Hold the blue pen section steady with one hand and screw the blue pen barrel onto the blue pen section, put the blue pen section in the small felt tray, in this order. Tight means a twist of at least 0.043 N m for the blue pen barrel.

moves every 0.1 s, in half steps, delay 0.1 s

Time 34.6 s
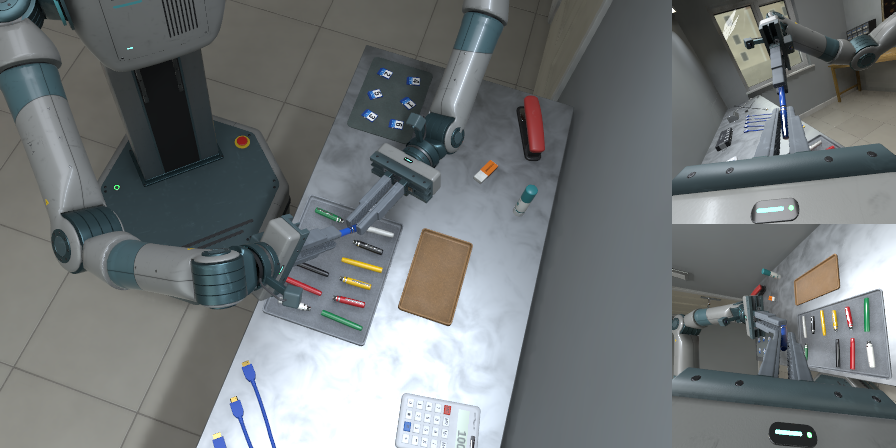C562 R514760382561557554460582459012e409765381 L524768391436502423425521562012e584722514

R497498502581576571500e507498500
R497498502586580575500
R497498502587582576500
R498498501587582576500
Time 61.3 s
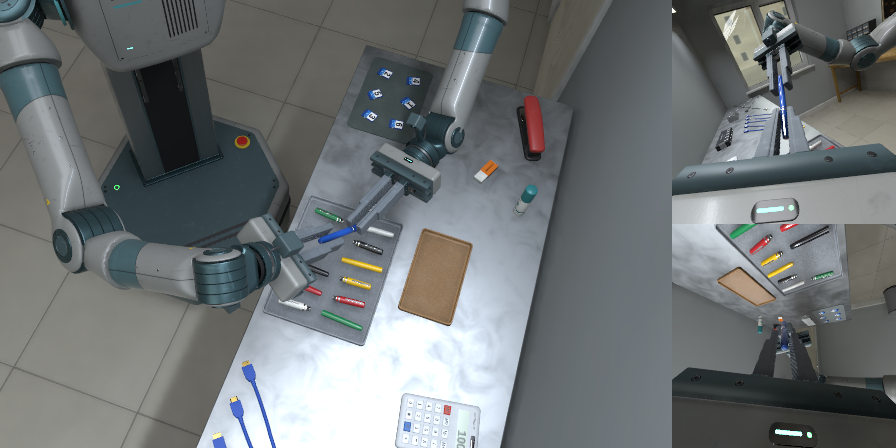C562 R515760382561558554432503573021e410765381 L524768391437502423425521562012e584723514

R496496500421424428500e505500501
R497496502420424427500
R497498502418424428500
R498498501418424428500
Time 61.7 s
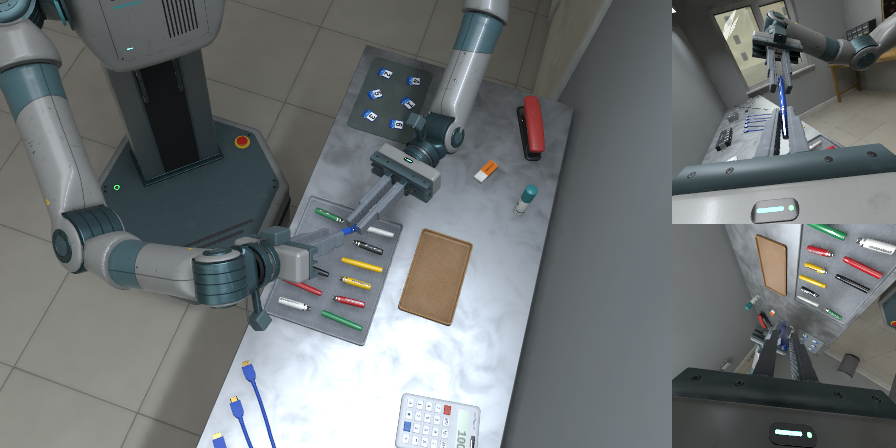C562 R514760382561557554423560524021e410766381 L524768391437502423425521562012e584723514

R498498501433436442500
R498498501458460464500
R497498502
hold
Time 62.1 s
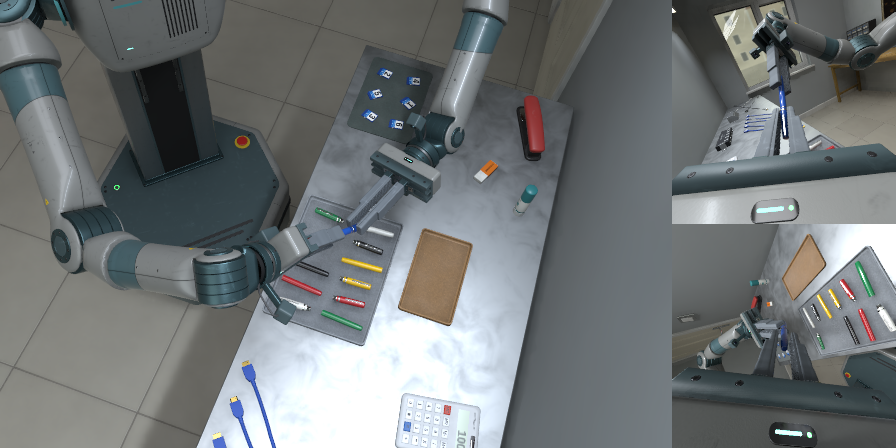C562 R515760382561558554440579483021e410765381 L524768391437502423425521562012e584723514

R497496502499500498487
hold
hold
hold
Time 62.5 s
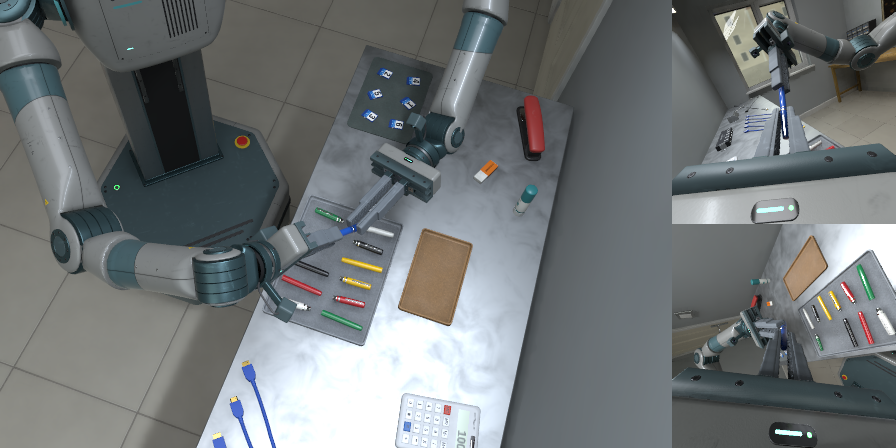C562 R515760382561558554441579483012e409765381 L524768391437501423425521562012e584723514

R498498501514512512500
R497498502539536535500e508500505
R497498502563560556500
R497498502576572566500
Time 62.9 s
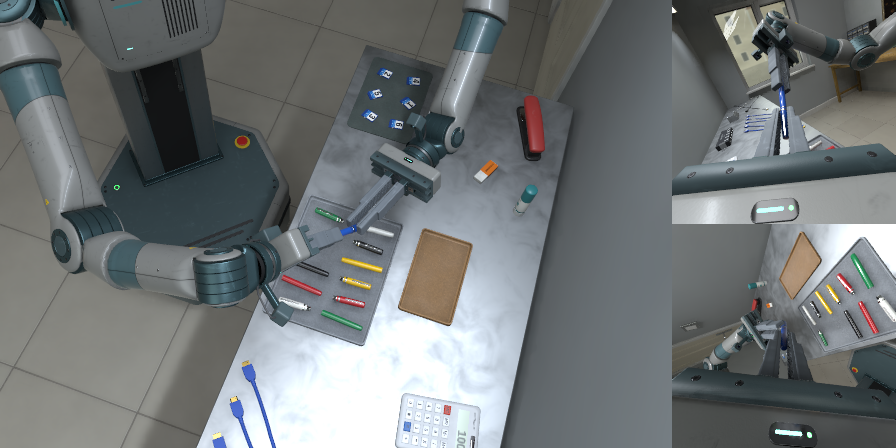C562 R515760382561558554428569507012e410765381 L524768391437501423425521562012e584723514

R498498501581576571500
R497498499581576571500
R498496501581578571500e506500503
R497498502581578571500
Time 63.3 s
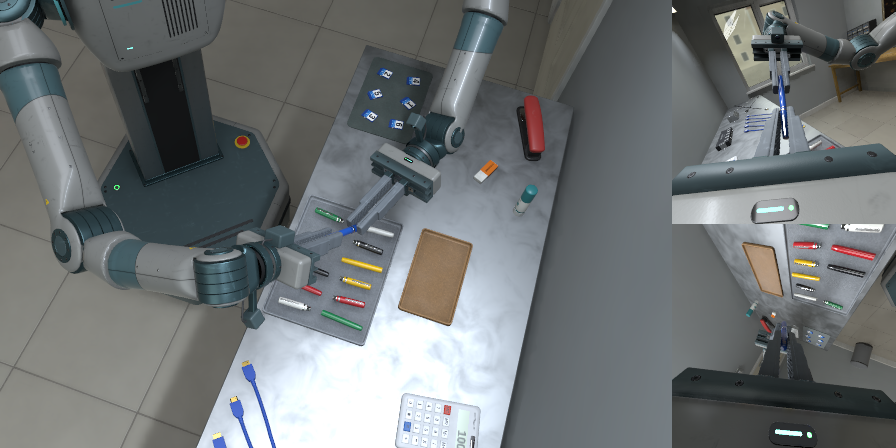C562 R515760382561558554425519563012e410765381 L524768391437501423425521562012e584723514

R497498502581578571500
R498498501581578571500
R497498499582578572500
R498496501582578572500e506502503
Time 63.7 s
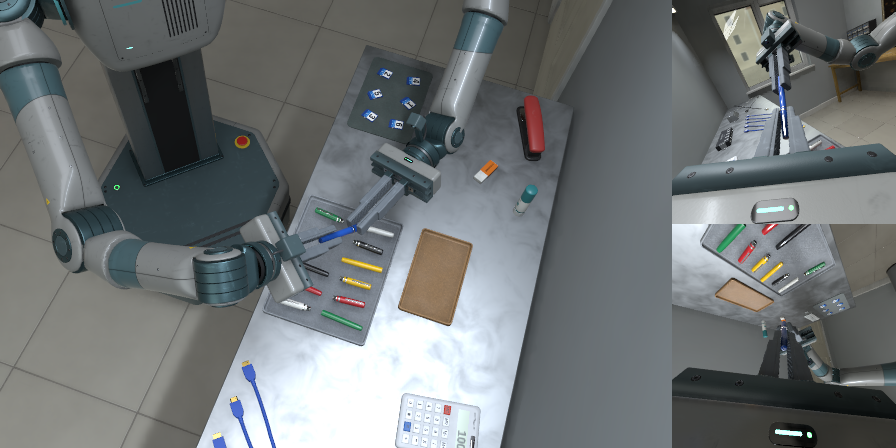C562 R514760382561558554465458584012e410765381 L524768391437501423425521562012e584722514

R498496501581578571500
R498498501581578571500
R498498501581578571500
R497498499582578572500
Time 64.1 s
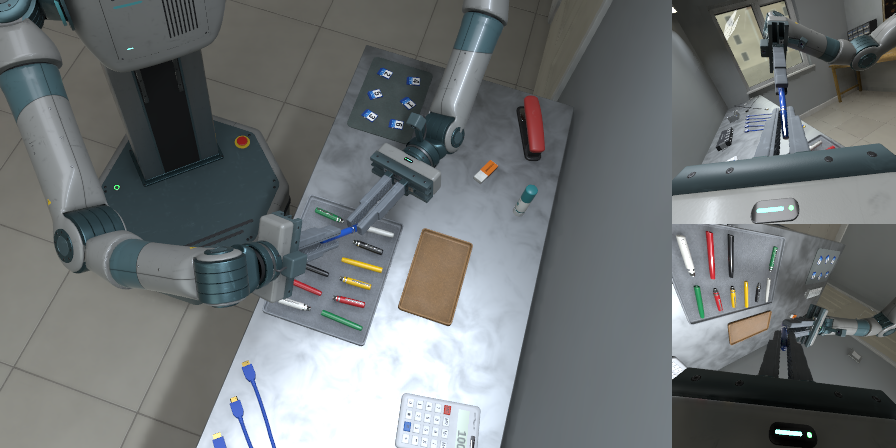C562 R515760383561558554526421555012e410765382 L524768391437501422424521562012e584723514

R497498499582578572500e506500503
R497498499581578571500
R498498501581578571500
R498498501581578571500
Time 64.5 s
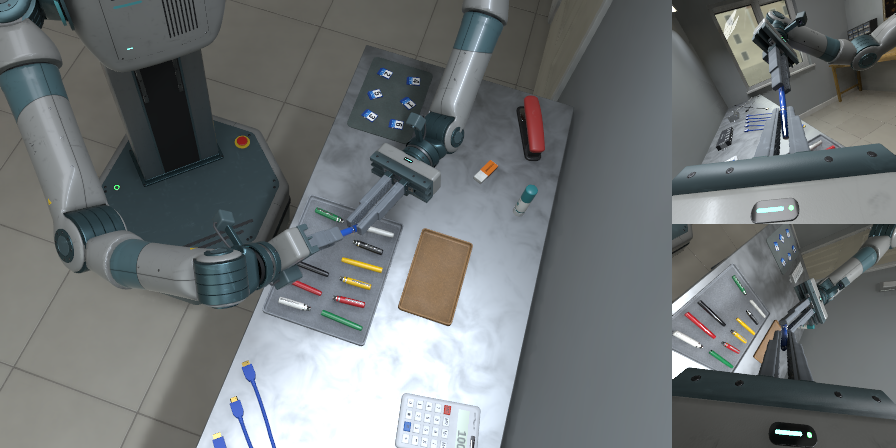C562 R515760382561558554571430495012e410766382 L524768391437502422424521562012e584723514

R498498501582578572500e506500503
R497498499582578572500
R498498501582578572500
R497498499582578572500
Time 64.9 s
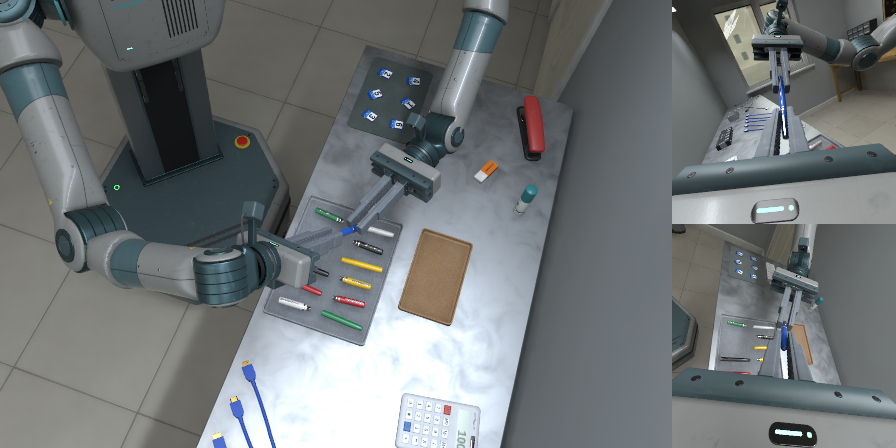C562 R515760382561558554575480437012e411766382 L524768391437502423425521562012e584722514

R496498500576572566500e509502504
R497498502567562558500
R497498502552550546500
R498498501539538535500
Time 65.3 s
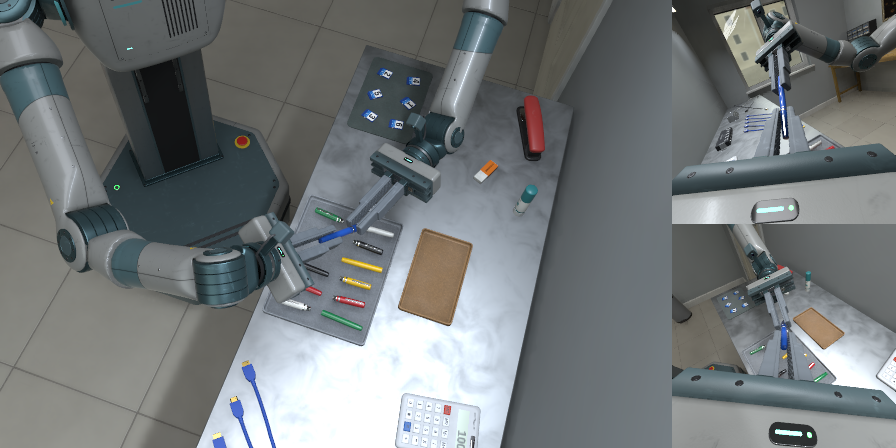C562 R515760382561557554544533416012e411767383 L524768391437502423425521562012e584723514

R498498501525524522500
hold
hold
hold
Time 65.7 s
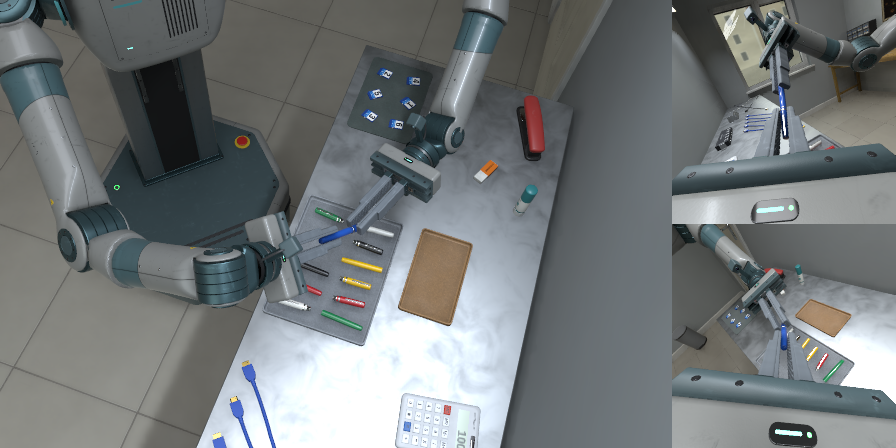C562 R515760382561558554531546417012e411766383 L524768391437502423425521562012e584723514

hold
R497498502500500500519
hold
hold
hold
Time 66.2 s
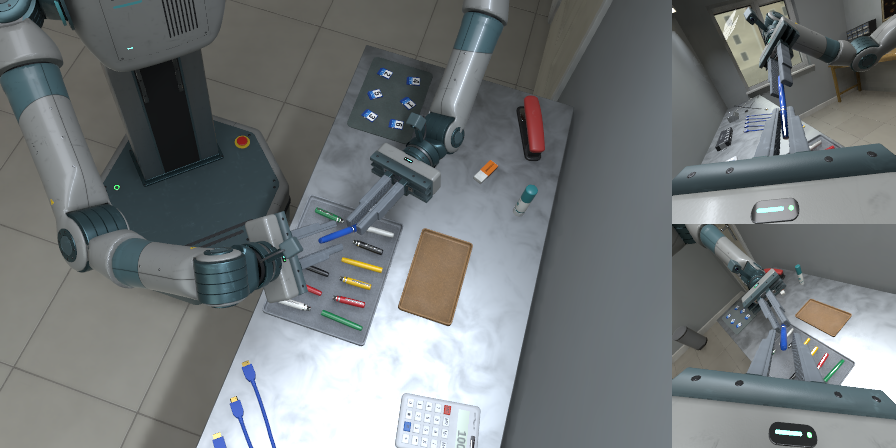C562 R515760382561558554531546417031e411766383 L524768391436502423425521562012e584723514

R496496500500500500503
R490492494
R483484487500500500512 L498498501
R466468474 L504504507
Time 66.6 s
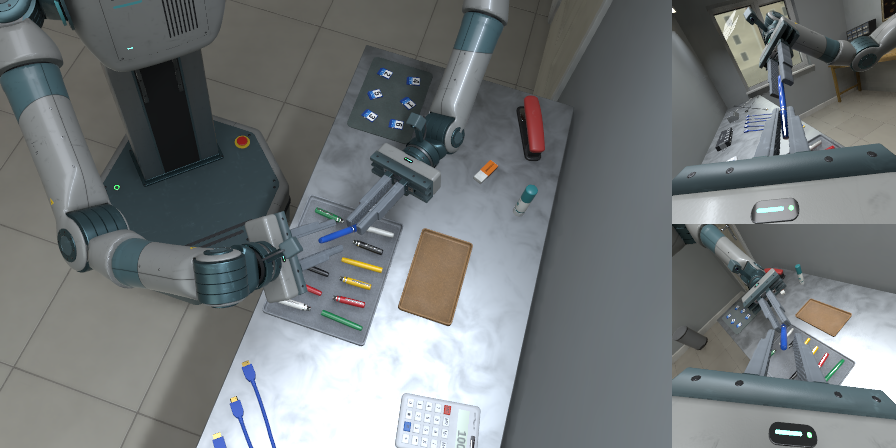C562 R514759382561558554531546417045e411766382 L524768391437502423425521562012e584723514

R451454460500500500511 L513512513502500499500
R438444451 L532526518506494499500
R438442451500500500504e456448465 L546538519515488498500e503514533
R449452461e461452470 L558546512524480497500
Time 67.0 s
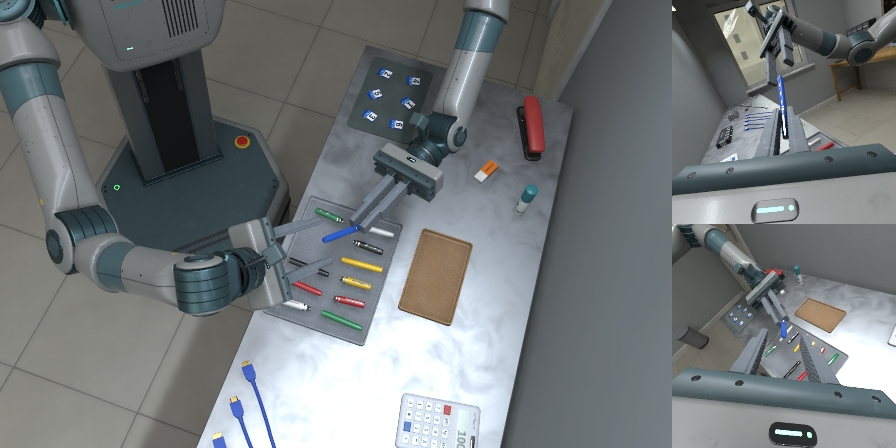C562 R506752375561558554531546417061e406760377 L527771393438503422424521561012e584723517

R465466472 L562546503528474497500
R480480486 L562544496532470495500
L563544493535468496500
L564544495535468496500
